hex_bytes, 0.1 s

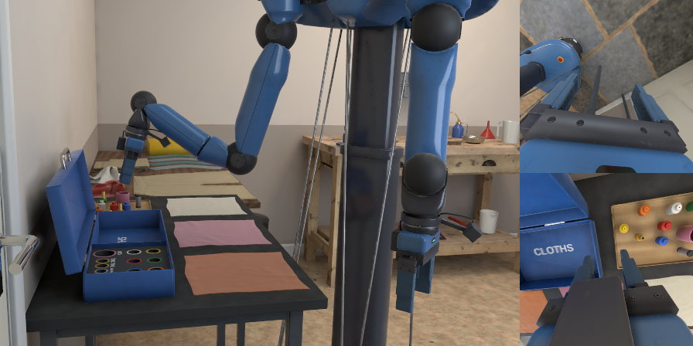R -385 305 1535, -23 97 -8, -28 1 96, 49. L 291 383 915, 0 100 0, -56 0 -83, 94. Base. Camera 455, 1 18 98, 100 -3 0

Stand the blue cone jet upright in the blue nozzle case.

7FB9158067FF80082582B800800800800800800000800800800
